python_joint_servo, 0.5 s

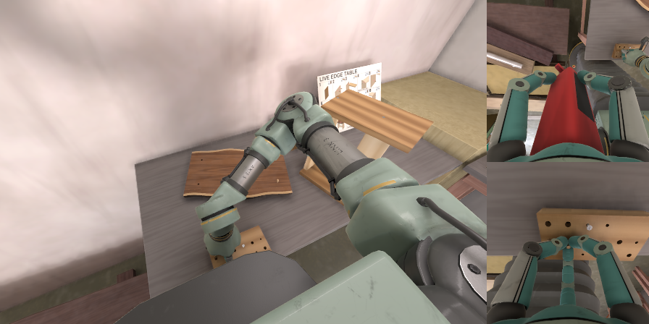R joints 84 18 -121 128 -140 81 33, 310 -67 914, 0 0 -100, -49 -87 0, 3, tips 0 -9 146, 9 5 146, -9 6 146. L joints 143 52 -108 107 -102 132 -53, 377 289 1362, 2 1 -100, 51 -86 0, 39, tips 0 24 145, 19 -17 146, -31 -10 146. Torso joints 495. Base. Head -24 47. Camera 99 -31 1530, 62 -28 -73, -41 -91 0
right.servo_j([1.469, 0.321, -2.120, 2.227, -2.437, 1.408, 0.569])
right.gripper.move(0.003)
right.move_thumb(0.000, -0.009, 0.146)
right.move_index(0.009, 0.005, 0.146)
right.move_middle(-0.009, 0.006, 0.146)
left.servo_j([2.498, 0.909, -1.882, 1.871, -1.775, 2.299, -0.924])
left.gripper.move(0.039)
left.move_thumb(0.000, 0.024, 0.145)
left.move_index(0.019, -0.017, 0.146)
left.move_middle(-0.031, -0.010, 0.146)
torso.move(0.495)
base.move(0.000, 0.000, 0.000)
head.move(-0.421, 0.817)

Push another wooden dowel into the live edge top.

right.servo_j([1.534, 0.338, -2.068, 2.247, -2.349, 1.429, 0.539])
right.gripper.move(0.000)
right.move_thumb(0.000, -0.002, 0.143)
right.move_index(0.001, 0.001, 0.141)
right.move_middle(-0.001, 0.001, 0.141)
left.servo_j([2.500, 0.908, -1.883, 1.869, -1.775, 2.301, -0.926])
left.gripper.move(0.024)
left.move_thumb(-0.001, -0.008, 0.125)
left.move_index(-0.019, 0.006, 0.114)
left.move_middle(0.016, 0.012, 0.114)
head.move(-0.418, 0.818)
